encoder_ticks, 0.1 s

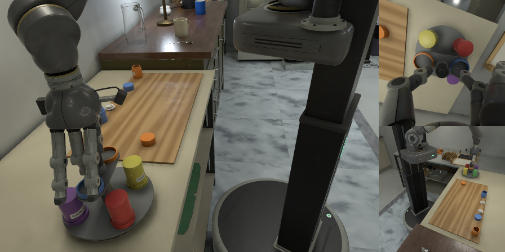R joints -47 54 34 88 -53 58 -50, 273 581 166, 0 0 -100, -63 77 0, 43, tips 0 -35 175, 30 123 159, 0 32 178, -30 120 161. Torso joints 909. Base. Camera -182 800 533, 52 -64 -56, -81 -58 -8
1515,2668,2438,3045,1448,2706,1477,43,0,-35,175,30,123,159,0,32,178,-30,120,161,909,0,0,2048

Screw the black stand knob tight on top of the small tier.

1546,2688,2488,3042,1389,2731,1220,43,0,-35,175,30,125,156,0,32,178,-30,125,157,909,0,0,2048
